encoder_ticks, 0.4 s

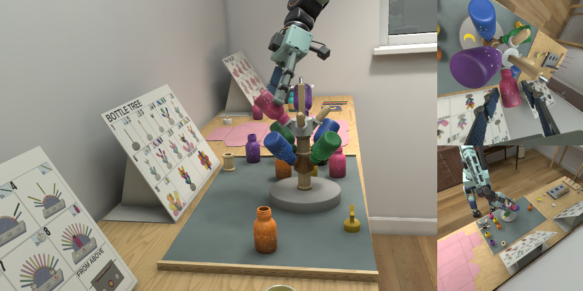R joints -15 33 -4 99 58 54 106, 533 294 255, 2 68 -74, -74 50 45, 60. Torso joints 413. Base. Camera 58 1218 458, 55 -79 -28, -83 -55 -8
1881,2427,2006,3173,2709,2659,3251,60,413,0,0,2048

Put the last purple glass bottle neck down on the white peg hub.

1896,2403,1989,3174,2688,2679,3261,60,414,0,0,2048
